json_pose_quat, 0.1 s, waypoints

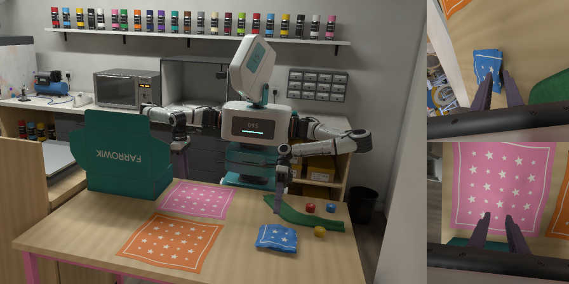R 354 -264 110, 0 12 -99, 100 1 0, 34. L 466 166 71, 71 0 -71, -71 0 -71, 24. Base. Camera 1704 224 747, -92 -24 -32, -27 96 4
{"right": {"position": [0.354, -0.264, 0.110], "rotation": [0.044, -0.704, -0.708, -0.044], "gripper": 0.034}, "left": {"position": [0.466, 0.166, 0.071], "rotation": [0.269, -0.654, 0.653, -0.272], "gripper": 0.024}, "base": [0.000, 0.000, 0.000]}

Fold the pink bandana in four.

{"right": {"position": [0.354, -0.268, 0.103]}, "left": {"position": [0.451, 0.126, 0.078], "rotation": [0.216, -0.670, 0.668, -0.240], "gripper": 0.028}}
